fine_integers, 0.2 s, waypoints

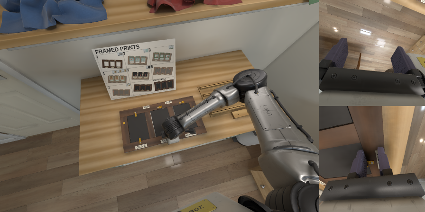R 312 -115 856, 0 0 -100, -99 12 0, 26. L 220 380 1282, 0 0 -100, 0 -100 0, 94. Base. Head -20 66. Camera 216 -20 1521, 38 -14 -91, -34 -94 0
31164,-11451,85573,-20875,23463,0,2620,21985,37958,128176,-31415,-11,2,9400,0,0,0,-3481,11511

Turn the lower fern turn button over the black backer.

31231,-11265,85974,-20877,23448,9,2609,21967,37984,128186,-31415,-11,4,9400,1,1,1,-3478,11511
